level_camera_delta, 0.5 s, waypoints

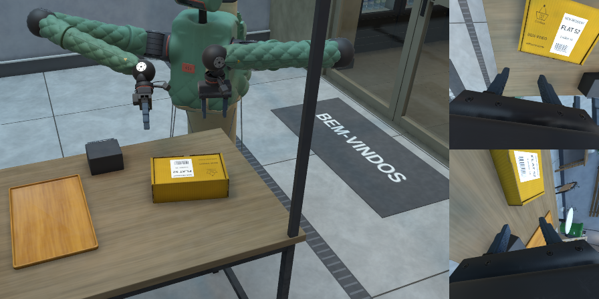R -268 868 1529, 11 64 -76, 10 -76 -64, 60. L -19 801 1483, 0 100 0, -99 0 -14, 60. Base. Camera 1036, 1 54 84, 100 -2 0

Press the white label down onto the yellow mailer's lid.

done
